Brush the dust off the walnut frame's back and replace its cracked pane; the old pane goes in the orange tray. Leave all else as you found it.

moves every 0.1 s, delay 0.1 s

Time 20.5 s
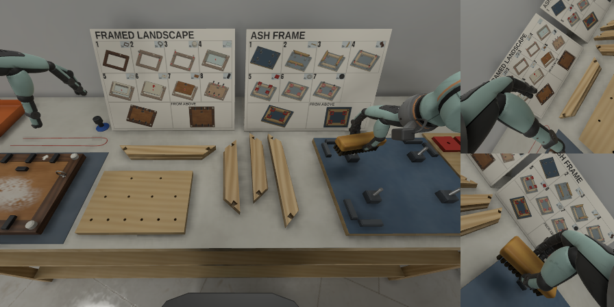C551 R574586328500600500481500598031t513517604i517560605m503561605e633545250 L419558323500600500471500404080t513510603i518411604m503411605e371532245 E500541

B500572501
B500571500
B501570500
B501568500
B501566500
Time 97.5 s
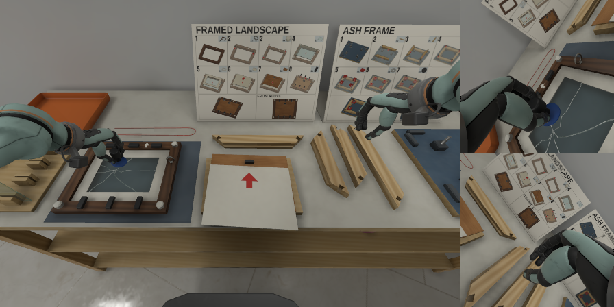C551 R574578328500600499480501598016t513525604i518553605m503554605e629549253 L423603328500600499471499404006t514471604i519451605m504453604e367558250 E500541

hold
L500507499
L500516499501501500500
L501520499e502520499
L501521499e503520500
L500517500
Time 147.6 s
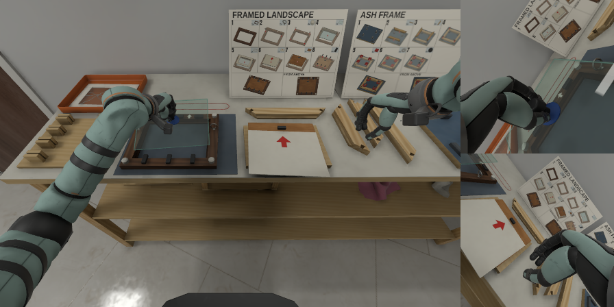C551 R573578328500600499480501598016t513525604i518553605m503554605e629549252 L452599365497595532477531408005t514470605i518450605m503454604e407598278 E500541

L500504499498507505500
L500506499498507506500
L501507498499507506500
L500508498
L499507498t501489496
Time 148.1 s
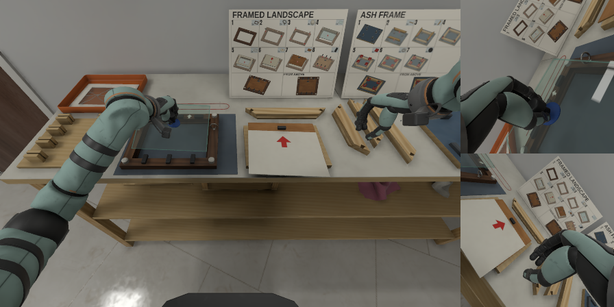C551 R573578328500600499480501598016t513525604i518553605m503554605e629549252 L453603365492595530465526410005t514470605i518450605m503454604e406597278 E500541

L500503499
hold
L500498499499497500500
L500497499500493500500
L501497499500492500500
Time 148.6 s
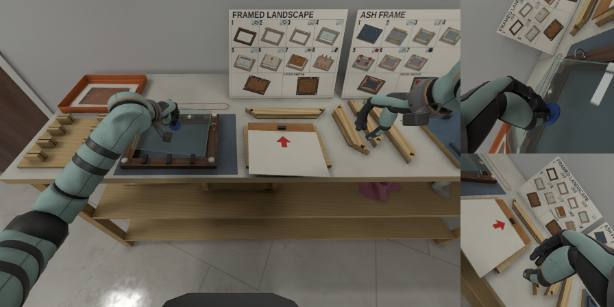C551 R574578328500600499480501598016t513525604i518553605m503554605e629549252 L453605365491595530466525409005t513470604i518450605m503454604e406598277 E500541

L500497499500493500500
L500500499500496499500
L499503498500499498500
L498506498501500497500
L497507498501501496500
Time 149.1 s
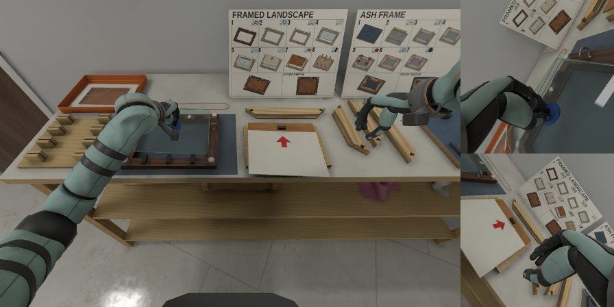C551 R573578328500600499480501598016t513525604i518553605m503554605e628549252 L453606365490595528475525407005t513470604i518450605m503454604e409599277 E500541

L498505497500501496500
L499502497500501497500t503489497
L499500497500502498500
L499499495500503499500
L499498491500504500500
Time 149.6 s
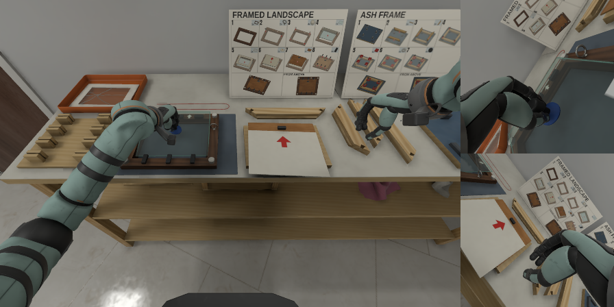C551 R574578328500600499480501598016t513525604i518553605m503554605e629549252 L452609364496596529475527407005t513470604i518450605m503454604e407601275 E500541

L499498488500504500500
L499499489
L500499492499501500500
L500499495
Lt503491497i499509497
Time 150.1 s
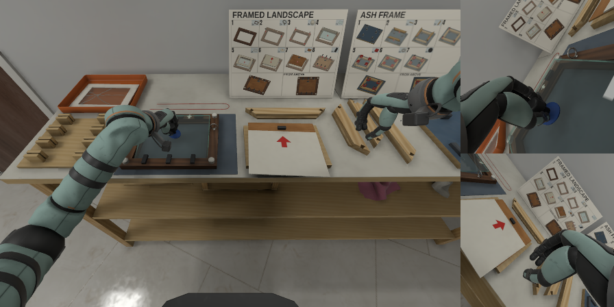C551 R574578328500600499480501598016t513525604i518553605m503554605e629549252 L452610360498596529470527408005t513470604i518450606m503454604e404602272 E500541

hold
Lt502492497
hold
L499500500497500500500
L499503501494500499500t502490497i499511496
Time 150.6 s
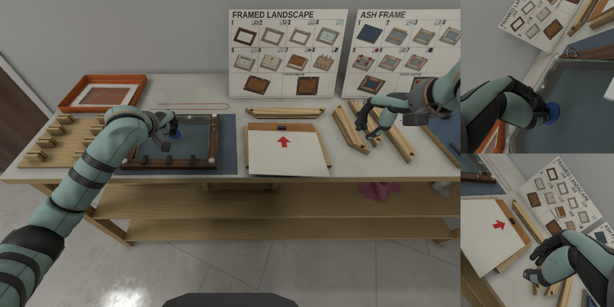C551 R573578328500600499480501598016t513525604i518553605m503554605e629549252 L452610359498596528470526408005t514470604i518450606m503454604e404602272 E500541

L500505501491500499500
L500505502490500500500
L499505502490500500500
L499504502491500500500
L499501501494500500500
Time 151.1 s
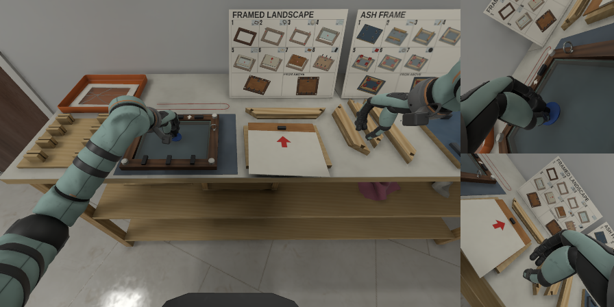C551 R573578328500600499480501598016t513525604i518553605m503554605e629549252 L452613360498599513470512405005t513470604i519450606m503454604e406599276 E500541

L500499500
hold
hold
L498499497510500497500
L497499494520500494500
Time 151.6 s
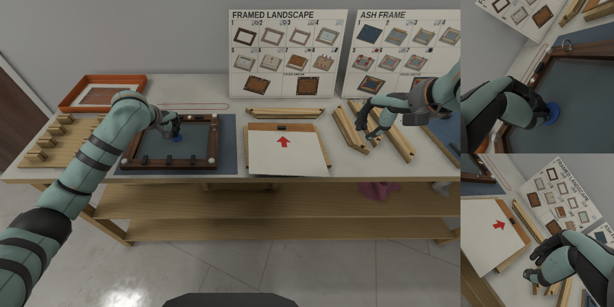C551 R574578328500600499480501598016t513525604i518553605m503554605e629549252 L452614361498600507470506405005t513470604i519450605m503454604e407597278 E500541

L496498491524500493500
L496498491524500492500
L497499491524500492500
L497499491523500493500
L498498494515500496500
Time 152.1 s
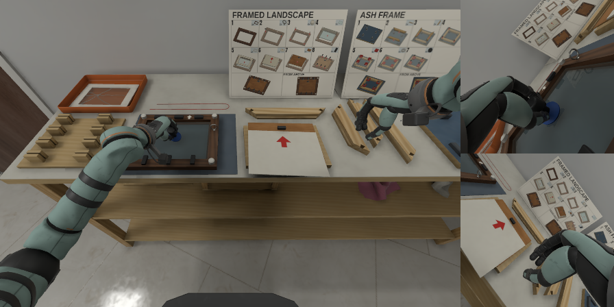C551 R573578328500600499480501598016t513525604i518553605m503554605e629549253 L451613359511588546474547416005t513469604i519449606m503454604e403609261 E500541

L499496497
L499491499
L500486500
L500484499
L500485498
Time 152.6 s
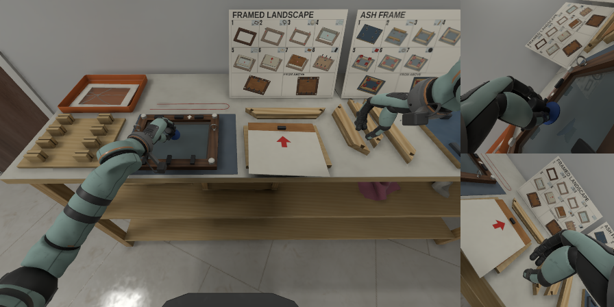C551 R573578328500600499480501598016t513525604i518553605m503554605e629549253 L451610358513581557476558422005t513469604i519450606m503454604e403612256 E500541

L499491499
L499496499
hold
hold
L496492495498500500500
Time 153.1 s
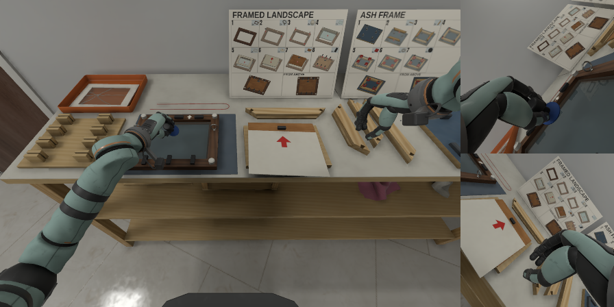C551 R574578328500600499480501598016t513525604i518553605m503554605e629549253 L451606358513581557476558423005t513469604i519450606m503454604e402611257 E500541

L490484490495500501500
L483475484492500502500
L478467479489500503500
L475462475486501503500
L473458473485501503500
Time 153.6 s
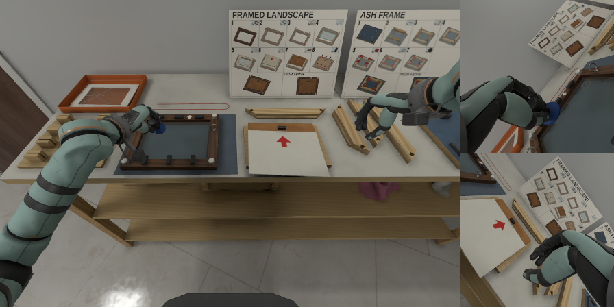C551 R574578328500600499480501598016t513525604i518553605m503554605e629549253 L443595350511589545474546415005t513470604i519450606m503454604e394604259 E500541

L472458473485500504500
L472458473485500504500
L472457472484500504500
L473458473484500503500
L474460474485501503500t503490497i498512496
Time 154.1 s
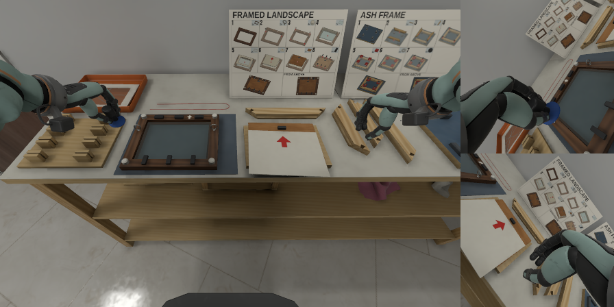C551 R574578328500600499480501598016t513525604i518553605m503554605e629549253 L430575336505597522471522407005t513469604i519450606m503454604e376577261 E500541

L476463476487501503500
L481471482490500502500
L488480488493500501500
L493489493496500501500t502491497i499510496
Lm500499501
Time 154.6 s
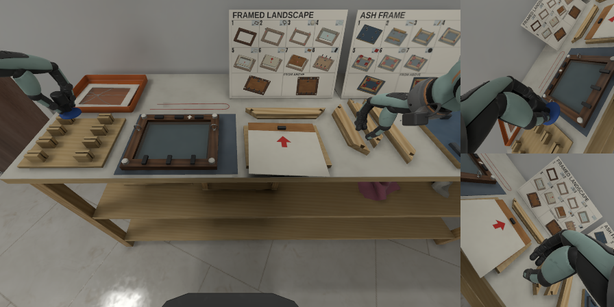C551 R574578328500600499480501598016t513525604i518553605m503554605e629549253 L419559325500600501470501405005t514470605i518450606m503454604e369554256 E500541

Lt502492498i500509497
Lt502491497
Lm500501499
B502506500
Lt502492498 B504516500
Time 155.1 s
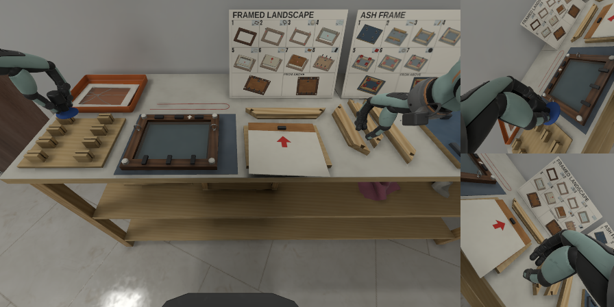C551 R573578328500600499480501598016t513525604i518553605m503554605e629549253 L418558325500600500470500405006t514470604i518450606m503454604e368553256 E500541

Lt503490497i499510496 B507527500
Lt503489497i499511496m500501500 B510537501
B513546501
B515553501
Li499510496 B516558501
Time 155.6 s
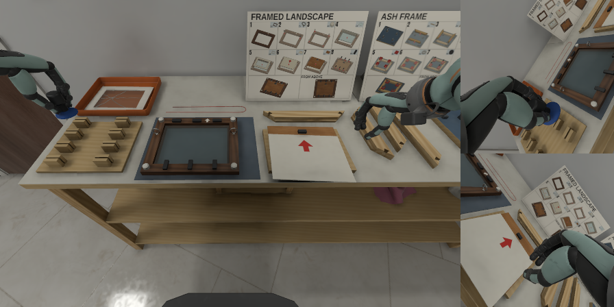C551 R573578328500600499480501598016t513525604i518553605m503554605e631549253 L417558325500600500470500405005t514471605i519450606m503454604e371553255 E500541

Lt502491497i499509497 B517561501
L500498498t502493498i499508497m500499500 B518562501
Lt501494498i499507498 B517561501
B516558501
Lt501493498 B514552501
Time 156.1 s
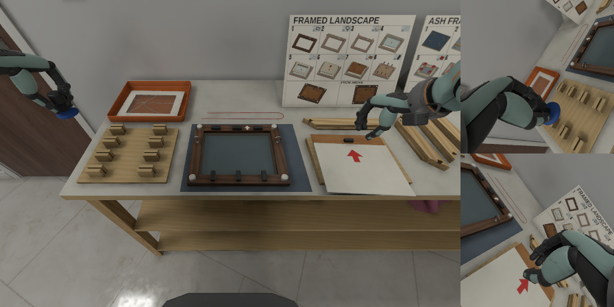C551 R574578328500600499480501598016t513525604i518553605m503554605e632549252 L418558325500600500470500405006t514471605i518450606m503454604e372552255 E500541

Lt502491497i499509497m500501500 B512545501
Lt502490497 B510536500
B507525500
B504514500
B503507503
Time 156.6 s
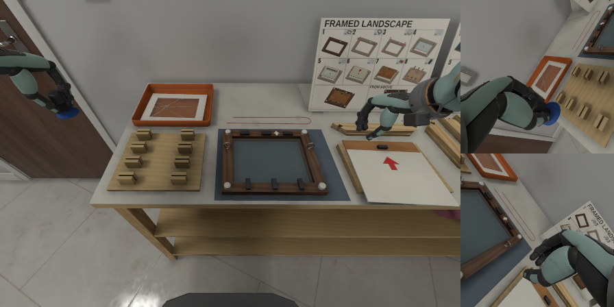C551 R574578328501600499480501598016t513525604i518553605m503554605e631549251 L419559324500600500470500405006t514471605i518450606m503454604e371552255 E500541

Lt502491498 B505510514
Lt502492498 B510521529
Li499508497 B516532543
Lt502493498m500499500 B520542555
Lt501494498i499506498 B522549564
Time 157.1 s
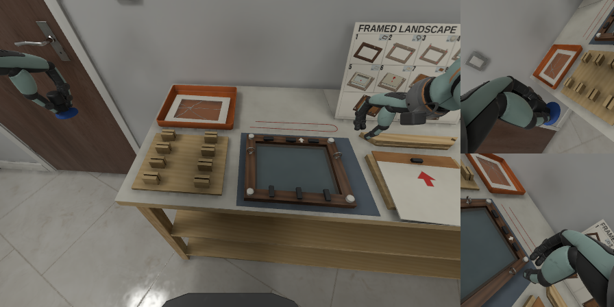C551 R572579329500600499480501598016t513525604i518553605m503554605e629549250 L417558325499600500470500405006t514471605i518450606m503454604e369553258 E500541

Lt501495498 B524552568
Lt501494498 B524551568
Lt502490497i499508497m500501500 B521547563
Lt502488496i499510496m500502499 B518541554
Lt502487496 B515532542
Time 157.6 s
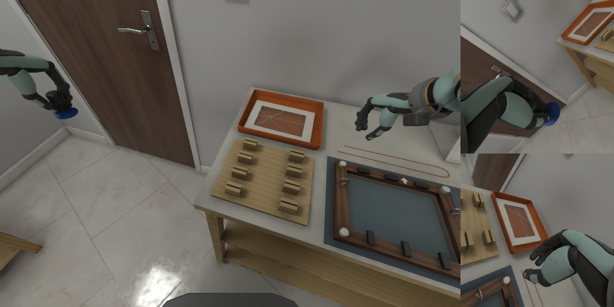C551 R574578327500600499480501598016t513525604i518553605m503554605e630549251 L418559324500600500470500405007t513471605i518450606m503453604e369552254 E500541

B510520527
B505509512
hold
hold
hold
